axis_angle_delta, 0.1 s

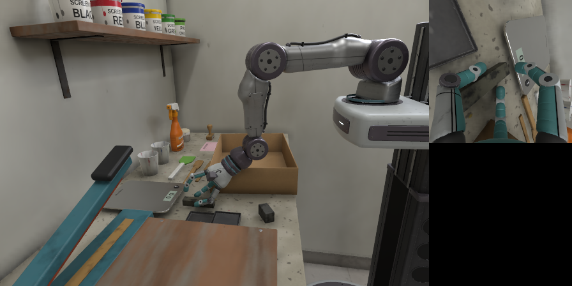R 542 150 882, 76 23 -61, 54 -74 39, 46, tips 0 -30 123, 26 15 123, -26 15 123. Camera 313 787 1270, 23 -92 -32, -97 -22 -5

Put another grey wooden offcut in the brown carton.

position: 0.0 -0.1 -0.6; rotation: -0.64 -0.01 -0.77 0.2; gripper: 3.4; thumb: 0.0 0.5 -0.1; index: -0.5 -0.3 -0.1; middle: 0.6 -0.3 -0.1
